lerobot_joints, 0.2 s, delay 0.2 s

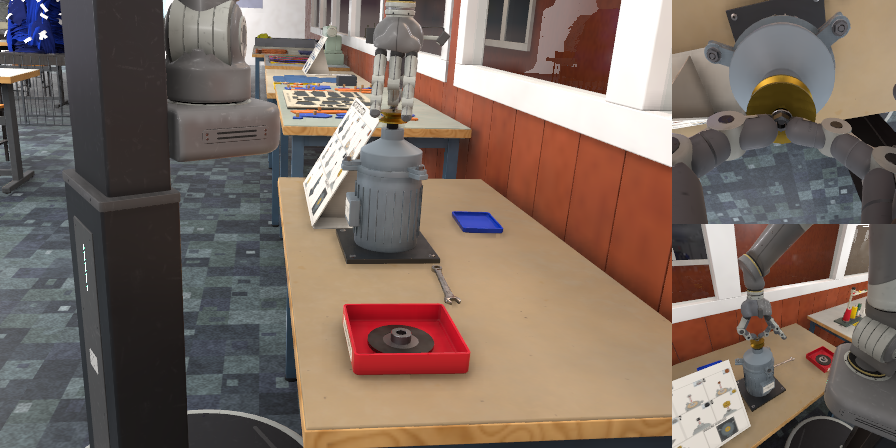R joints -54 16 -59 123 2 59 101, 477 4 318, 0 0 -100, -68 -73 0, 5, tips 0 -17 158, 30 95 176, 0 12 160, -30 108 171. Torso joints 763. Base. Camera -400 -1036 488, 55 78 -31, 82 -57 4
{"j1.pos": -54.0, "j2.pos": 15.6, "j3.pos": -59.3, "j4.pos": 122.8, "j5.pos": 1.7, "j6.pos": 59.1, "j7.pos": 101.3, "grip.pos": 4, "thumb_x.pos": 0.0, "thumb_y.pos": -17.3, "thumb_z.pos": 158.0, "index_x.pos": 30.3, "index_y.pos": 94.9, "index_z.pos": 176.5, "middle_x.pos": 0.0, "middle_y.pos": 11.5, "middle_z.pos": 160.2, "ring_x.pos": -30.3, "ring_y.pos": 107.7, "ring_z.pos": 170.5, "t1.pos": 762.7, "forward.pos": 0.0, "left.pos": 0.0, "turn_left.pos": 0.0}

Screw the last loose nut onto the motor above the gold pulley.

{"j1.pos": -62.4, "j2.pos": 22.2, "j3.pos": -70.7, "j4.pos": 122.6, "j5.pos": 9.6, "j6.pos": 62.2, "j7.pos": 135.7, "grip.pos": 0, "thumb_x.pos": 0.0, "thumb_y.pos": -13.8, "thumb_z.pos": 156.5, "index_x.pos": 30.3, "index_y.pos": 94.6, "index_z.pos": 176.6, "middle_x.pos": 0.0, "middle_y.pos": 5.0, "middle_z.pos": 156.7, "ring_x.pos": -30.3, "ring_y.pos": 107.1, "ring_z.pos": 170.2, "t1.pos": 763.2, "forward.pos": 0.1, "left.pos": 0.0, "turn_left.pos": 0.0}
